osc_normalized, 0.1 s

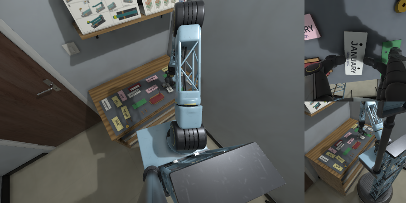R 629 -191 843, 0 0 -100, 11 -99 0, 46, tips 0 -38 160, 30 107 171, 0 32 160, -30 107 171. Base. Camera 5 184 1736, 48 -14 -87, -28 -96 0

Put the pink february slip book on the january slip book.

[-0.026, 0.051, 0.136, 0.001, -0.001, 0.128, 0.59, 0.000, 0.000, 0.000, 0.000, 0.000, 0.000, 0.000, 0.000, 0.000, 0.000, 0.000, 0.000, 0.000, 0.000, 0.000]
